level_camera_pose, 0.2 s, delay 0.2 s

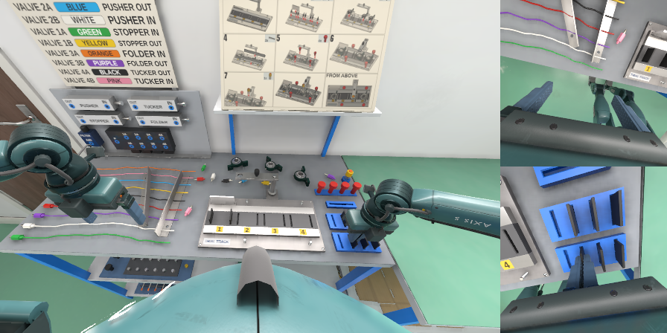R 314 526 232, 0 100 0, 100 0 -3, 3. L -317 376 213, 0 100 0, 100 0 -3, 110. Base. Head 2 44. Camera 563, 0 70 72, 100 0 0
R579632308500600500600500497003 L421594303500600500600500497110 B500500500 E500500

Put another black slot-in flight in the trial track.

R573624309500600500600500497000
